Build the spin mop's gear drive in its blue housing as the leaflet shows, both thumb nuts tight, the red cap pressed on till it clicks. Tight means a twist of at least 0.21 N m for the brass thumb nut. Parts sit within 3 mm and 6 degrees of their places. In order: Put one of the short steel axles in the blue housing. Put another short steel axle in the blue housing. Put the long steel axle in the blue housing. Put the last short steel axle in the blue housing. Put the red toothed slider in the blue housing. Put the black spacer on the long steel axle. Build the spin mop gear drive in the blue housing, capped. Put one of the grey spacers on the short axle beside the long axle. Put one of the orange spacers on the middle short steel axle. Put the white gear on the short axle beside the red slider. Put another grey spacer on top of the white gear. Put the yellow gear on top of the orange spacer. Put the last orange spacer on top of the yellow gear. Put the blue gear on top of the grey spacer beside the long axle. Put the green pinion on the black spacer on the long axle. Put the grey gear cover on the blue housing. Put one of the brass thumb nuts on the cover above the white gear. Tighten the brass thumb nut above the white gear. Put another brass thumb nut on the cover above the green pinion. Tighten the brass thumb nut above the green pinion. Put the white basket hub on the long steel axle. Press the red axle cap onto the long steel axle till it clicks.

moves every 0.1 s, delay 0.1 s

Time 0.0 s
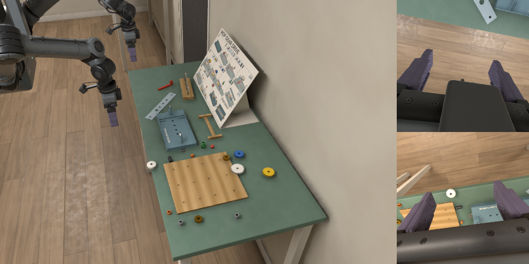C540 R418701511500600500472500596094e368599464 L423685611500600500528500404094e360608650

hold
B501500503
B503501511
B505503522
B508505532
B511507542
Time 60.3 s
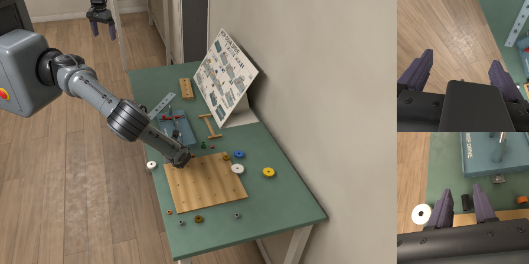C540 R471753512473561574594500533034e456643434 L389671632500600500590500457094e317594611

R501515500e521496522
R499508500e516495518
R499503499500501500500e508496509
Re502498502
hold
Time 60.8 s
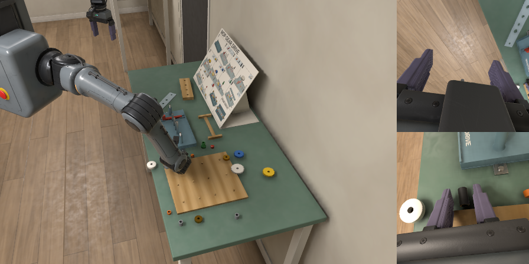C540 R471757512474561575595500533034e463641442 L389671632500600500590500456094e317594611

R500500500500500500466
hold
hold
hold
hold
hold
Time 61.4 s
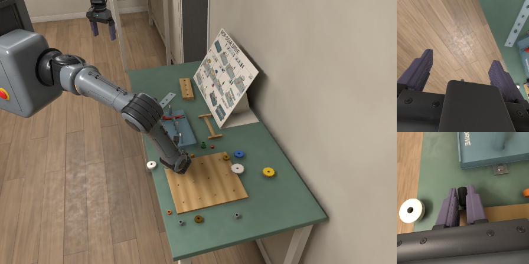C540 R471757512474561575595500533015e463641442 L389671633500600500590500457094e317594611

hold
hold
R500491500
R500482501498500499500e493484491 Le501500500
R500482501490498496500
R499485503482495494500
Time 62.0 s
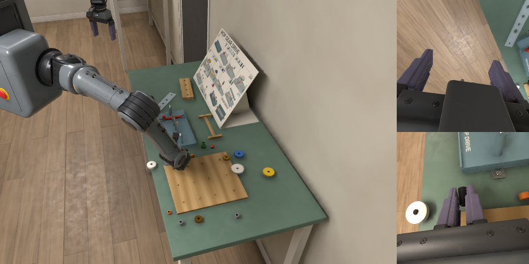C540 R471752512475567570594500533014e460635439 L389671632500600500590500457094e317594611

R499488503476494492500
R499496503467492487500
R499504503459490482500
R501507503458490480500
R503507502461490479500
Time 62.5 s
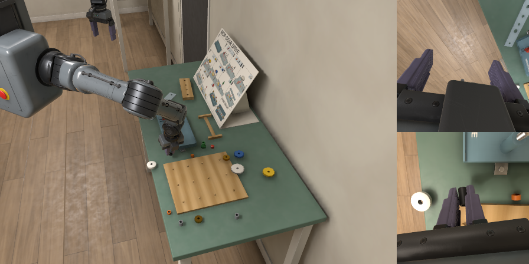C540 R471751513492599513588501548014e467633448 L389671633500600500590500457094e317594611

R503504502472493483500
R503501503485496490500
R502501501492498495500
R501501501493498496500
R500501501494499496500
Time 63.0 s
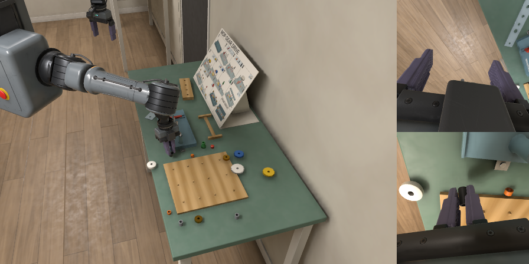C540 R472752514512598482584500555014e476645466 L389671632500600500590500456094e317594611

R500501501494499496500
R501501500494498496500
R501501501494498496500e504508520
R499502501494499496500e505504524
R498502503494499496500e506500528
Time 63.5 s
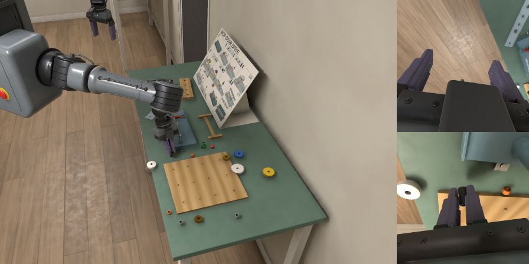C540 R472752515520594472582500557014e478649476 L389671632500600500590500457094e317594611

R500500501494498496500e506493529
R502499500494498496500e505490530
R502500500493498495500e504492534
R501504501488497492500e501495560
R501507502485496489500e495496580
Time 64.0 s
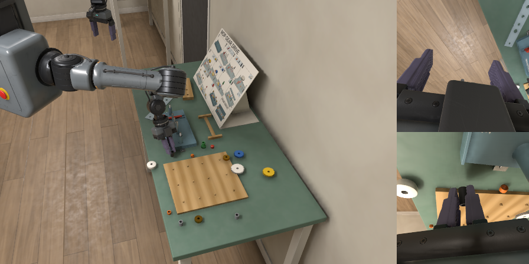C540 R473753515530586459580501561014e480645498 L389671632500600500590500456094e317594611

R503505503489497491500e492498561
R501503501
R500502498
R500502500500500500500
R500501501
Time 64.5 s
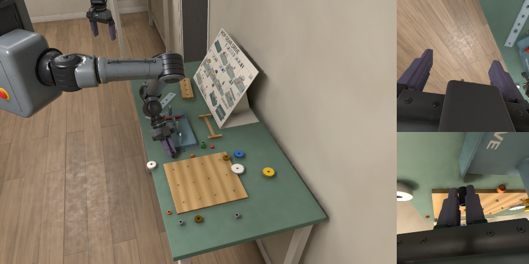C540 R474755515538579452578500563014e478645514 L389671632500600500590500456094e317594611

hold
hold
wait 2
R499502500
R499504500500499500500
R499505501
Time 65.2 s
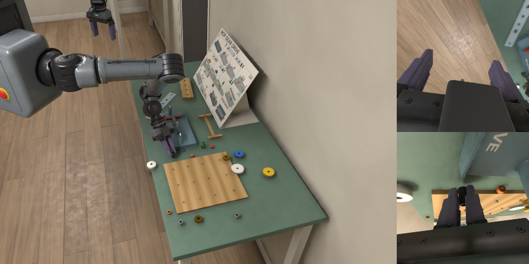C540 R473756516539579452578500563014e477646514 L389671632500600500590500457094e317594611

R500505500
R500504500
R500503500
hold
hold
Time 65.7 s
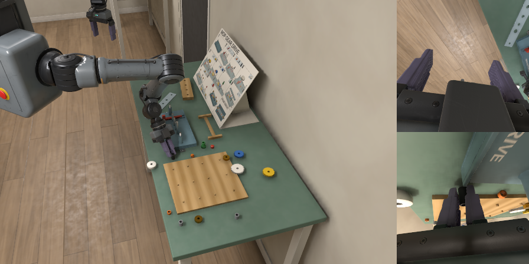C540 R473758516539579452577500563014e477647515 L389671632500600500590500457094e317594611

R500500500500500500514
hold
hold
hold
R500499500
R500492500
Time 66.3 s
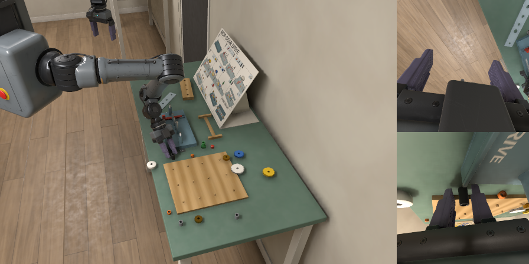C540 R473758516539579452577500563028e477647515 L389671632500600500590500457094e317594611

R500482500e502487496
R500469499500503500500e503472496
R500461499501508501500e502462493 Le500499500
R498471498504523502500e504470480
R495487496506539503500e505489468
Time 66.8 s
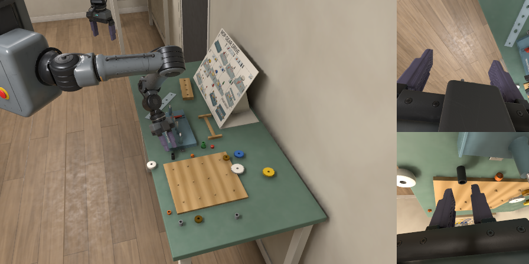C540 R473743516533580450583500555028e479634510 L389671633500600500590500457094e317594612

R495496497508546503500e505499460
R496499499509547502500e503502458
R496500500509548500500
R496501501508547498500
R497502502508547497500
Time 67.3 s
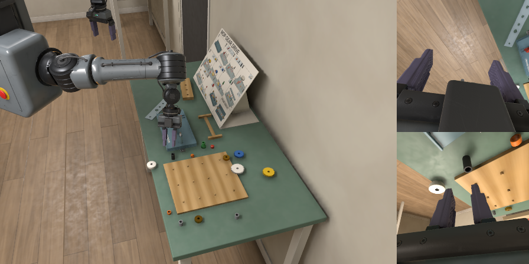C540 R470742515486589456595500470028e480635486 L389671633500600500590500457094e317594611

R499501503508547495500e491516447
R500501502506547494500
R501502501505547493500
R502501502504547492500e483507456
R503501501502547491500
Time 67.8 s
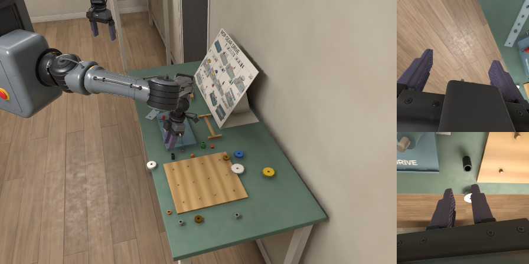C540 R470742516472595490534500406028e473642459 L389671633500600500590500457094e317593612

R504501501500547491500e484503468
R504502500499548491500
R505501499497548491500
R505500499496547492500
R505501498495546494500
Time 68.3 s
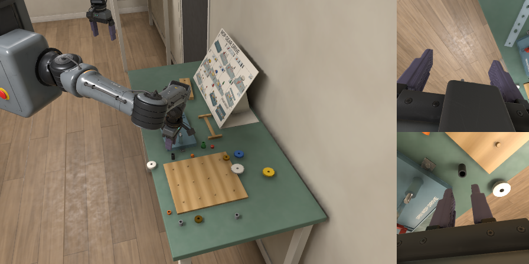C540 R473743516491599507439500421028e466643446 L389671633500600500590500457094e317593611

R504503497494545495500e501502501
R503503497494537496500
R502503498496527497500
R501503499497516499500
R500503499498507500500
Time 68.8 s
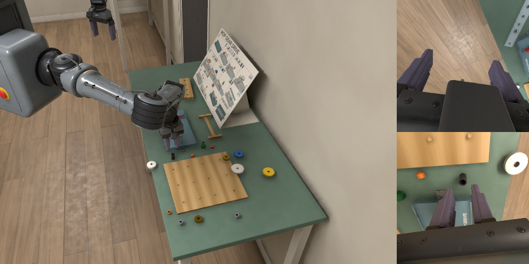C540 R474744515500600501405501468028e467644449 L389671633500600500590500457094e317593611

hold
hold
R500501500500500500500
hold
hold
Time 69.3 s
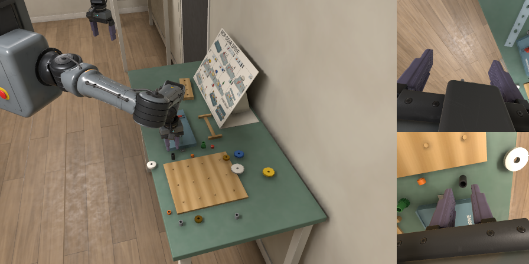C540 R474745514500600500404500472028e468643449 L389671632500600500590500457094e317594611

hold
R500510499
R500520498
R500525499
R500525500
R499517500
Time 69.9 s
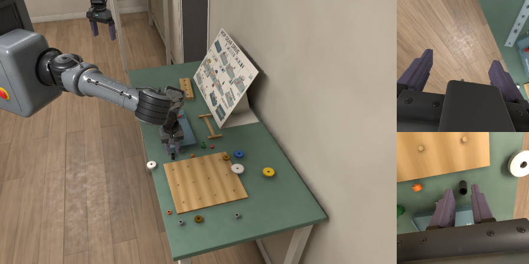C540 R474754514500600500404500472028e471643454 L389671632500600500590500457094e317593611

R499508500
hold
hold
R500500500501500500472
hold
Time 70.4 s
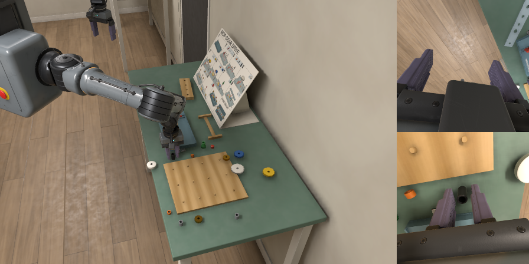C540 R474757514500600500404500472028e471643455 L389671633500600500590500457094e317593611

hold
hold
hold
hold
hold
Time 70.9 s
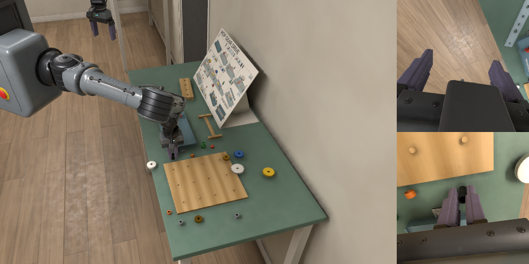C540 R474757514500600500404500472015e471643455 L389671632500600500590500457094e317594611

hold
R501491501
R501481503e499496496
R501470510e499495498
R501464519e502498504
R504466531
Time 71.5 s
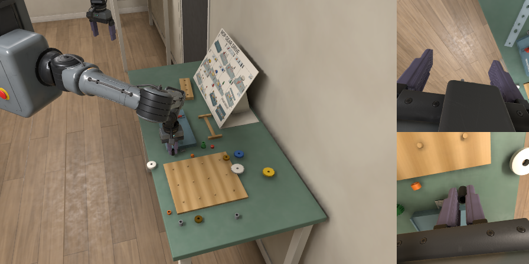C540 R474747517500600501404500472015e470642453 L389671632500600500590500457094e317594611

R504472540
R505476544
R505478545
R504479543
R504482540
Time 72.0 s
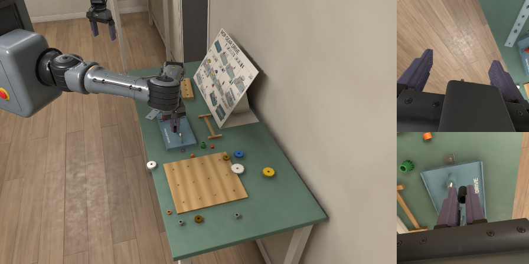C540 R477733540500600500404500472015e478640473 L389671632500600500590500457094e317594611

R503493530
R502504519
R500507508
R500504502
hold
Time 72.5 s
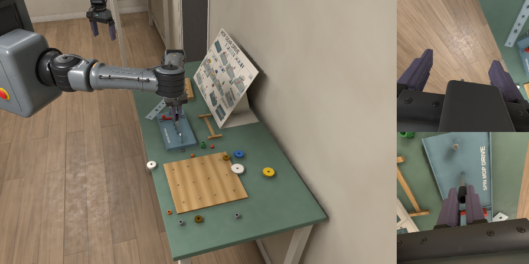C540 R478731551500600500404500472015e480640482 L389671633500600500590500457094e317594611

R500501500
hold
hold
hold
R500502500
R500504500
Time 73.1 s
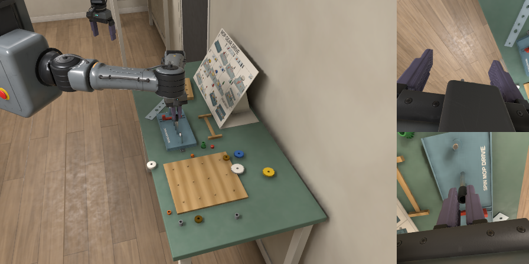C540 R478732551500600500404500472015e480640482 L389671632500600500590500457094e317594611

R500504500
R501503500
R501503500
R500504500e501498502
R499504500e501497502
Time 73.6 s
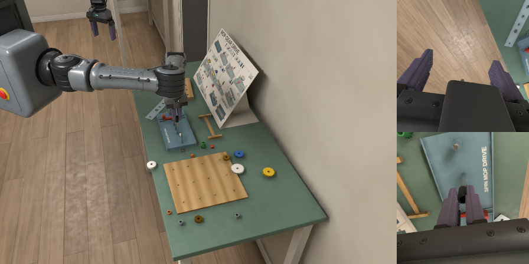C540 R478734551500600500404500472015e480640483 L389671632500600500590500457094e317594611

R500502500
R500501500
hold
hold
hold
R500506500
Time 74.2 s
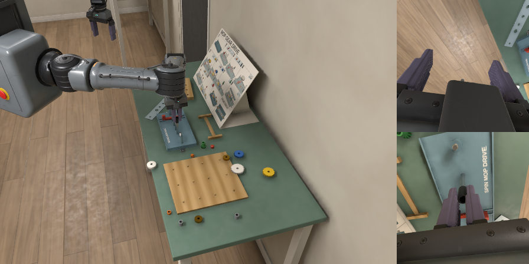C540 R478735551500600500404500472015e480639483 L389671632500600500590500457094e317594611

R500512500
R500520500
R500525500
R500527500
R500525500
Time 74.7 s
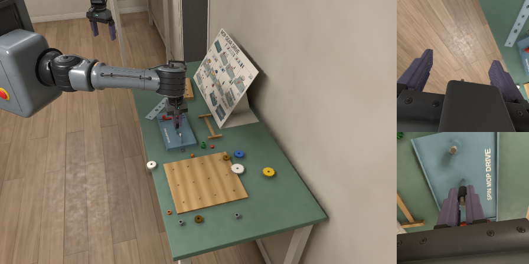C540 R478746551500600500404500472015e480643486 L389671632500600500590500457094e317594611

R500519500
R500512500
R500507500
R500503500500500500510
R500501500
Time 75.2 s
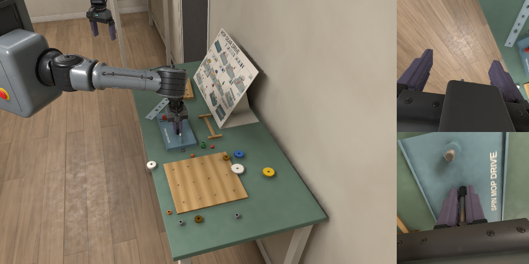C540 R478753551500600500404500472015e480645488 L389671632500600500590500457094e317594611

hold
hold
hold
hold
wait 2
R500490500
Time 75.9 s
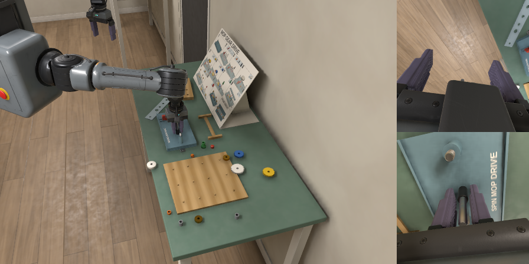C540 R478753551500600500404500472025e480645488 L389671632500600500590500457094e317594611

R500478500
R500463500
R500453498500501500505
R501451489
R502456478499500500500
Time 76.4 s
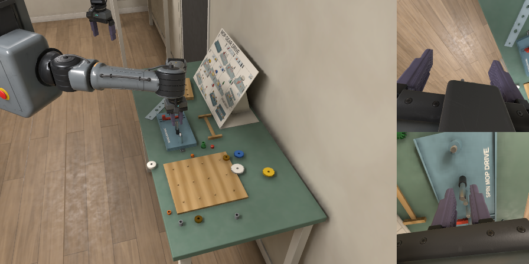C540 R478735550500600501404501472025e479640480 L389671633500600500590500457094e317594611

R503471464
R503487454
R503500448
R503506447
R503509447
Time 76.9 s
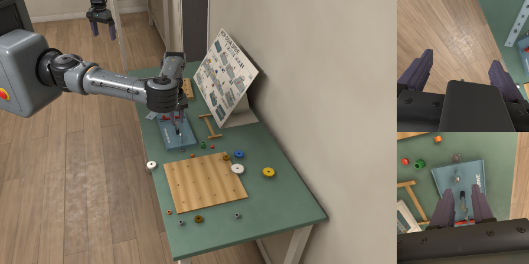C540 R480725528500600500404500472030e471640455 L389671632500600500590500456094e317594611

R503509447
R504509448e472489459
R504509448e471477465
R504508448e472471471
R504507447e471476474
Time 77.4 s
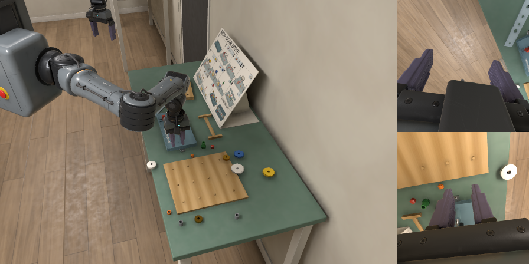C540 R482730498500600500404500472030e456632434 L389671633500600500590500456094e317594611

R504507448e470485475
R504508448e470490477
R503509448e472491481
R504509448e474492484
R504508448e477493487
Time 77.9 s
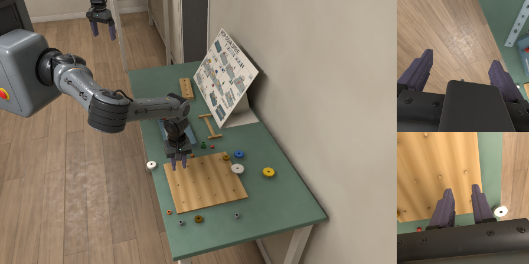C540 R484734469500600500404500472030e440626422 L389671632500600500590500457094e317594611

R503508448e479494489
R503508448e482495491
R504508448e485496493
R504509449e491499496
R503511453e494502497
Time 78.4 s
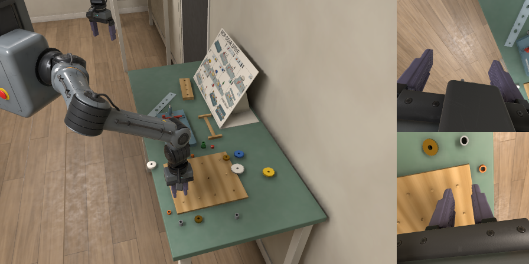C540 R486739440500600500404500472030e431624418 L389671632500600500590500457094e317594611

R502516467e499507498
R502519482
R501515494
R500508499
hold
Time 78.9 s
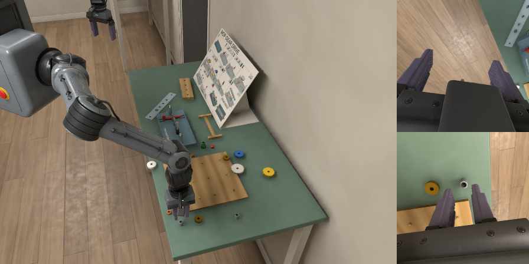C540 R487747427500600500404500472030e432627418 L389671633500600500590500457094e317593611

hold
hold
R500500500
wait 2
R499510502
R499521503
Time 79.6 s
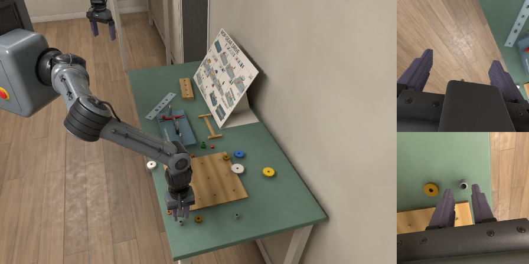C540 R487749427500600500404500472030e433628418 L389671632500600500590500457094e317593611

R499526503
R500525501
R500517501
R500508500
hold
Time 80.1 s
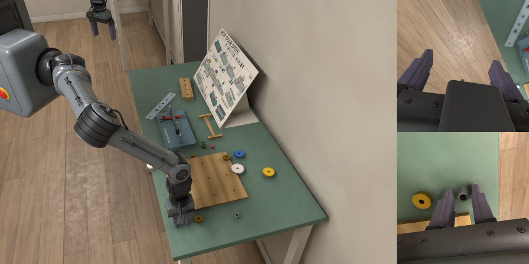C540 R487760428500600500404500472030e437635419 L389671633500600500590500457094e317593611

hold
R500500500500500500470
hold
hold
hold
hold
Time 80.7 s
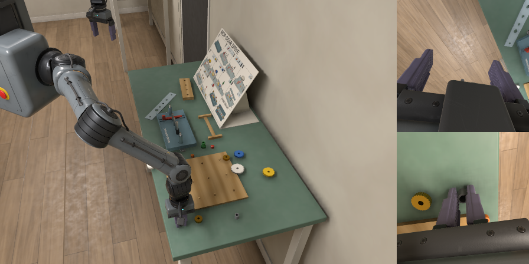C540 R487760428500600500404500472015e437635419 L389671632500600500590500457094e317593611

hold
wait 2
R500489501
R500477504e491489496
R498468514
R497465528
